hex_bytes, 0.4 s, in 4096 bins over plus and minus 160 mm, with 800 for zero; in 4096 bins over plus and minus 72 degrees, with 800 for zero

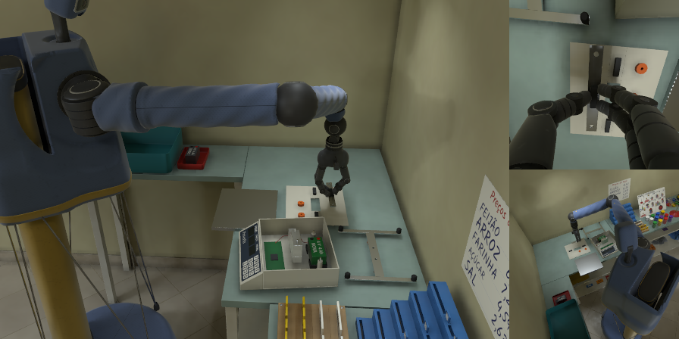R 275 943 1518, 1 100 1, -100 1 5, 7, tips 0 -16 176, 15 14 178, -15 14 178. Base. Camera 1048, 0 49 87, 100 1 0

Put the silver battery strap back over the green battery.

C8D9145E17FF8057D6FFF800800800800800800800800800800800800
